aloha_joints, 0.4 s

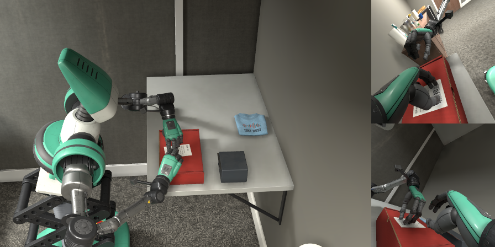R joints 18 86 -18 134 38 27 46, 458 -97 132, 33 84 -43, 33 32 89, 22, tips 16 28 124, 24 65 125, 6 65 125, -10 41 66, -22 39 60. L joints 73 35 -43 121 80 -86 -7, 451 12 79, 0 -3 -100, -21 98 -3, 25, tips 15 -27 125, 24 -67 126, 6 -67 125, -10 -40 66, -21 -39 60. Torso joints 104. Base. Camera 376 -1496 1381, 8 79 -61, 100 -10 0
[1.278, 0.606, -0.744, 2.111, 1.400, -1.499, -0.125, 0.26, 0.015, -0.027, 0.125, 0.024, -0.067, 0.126, 0.006, -0.067, 0.125, -0.010, -0.040, 0.066, -0.021, -0.039, 0.060, 0.307, 1.504, -0.314, 2.337, 0.661, 0.473, 0.800, 0.23, 0.016, 0.028, 0.124, 0.024, 0.065, 0.125, 0.006, 0.065, 0.125, -0.010, 0.041, 0.066, -0.022, 0.039, 0.060, 0.104, 0.000, 0.000, 0.000]

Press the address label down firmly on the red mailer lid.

[1.267, 0.610, -0.748, 2.114, 1.393, -1.491, -0.130, 0.27, 0.015, -0.026, 0.124, 0.024, -0.067, 0.125, 0.006, -0.067, 0.125, -0.010, -0.040, 0.066, -0.021, -0.039, 0.060, 0.309, 1.501, -0.316, 2.335, 0.656, 0.472, 0.805, 0.23, 0.016, 0.027, 0.124, 0.024, 0.065, 0.125, 0.006, 0.065, 0.125, -0.010, 0.041, 0.065, -0.021, 0.039, 0.060, 0.104, 0.000, 0.000, 0.000]
